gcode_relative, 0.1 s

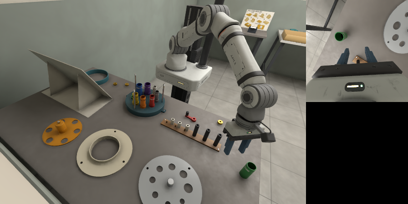R 549 530 111, 12 11 -99, 71 -71 1, 49. Base. Camera 989 458 578, -64 -44 -63, -60 80 5

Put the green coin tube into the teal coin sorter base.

G91 G1 X-2.2 Y18.4 Z-2.3 A0.0 B0.0 C3.3 S49.4
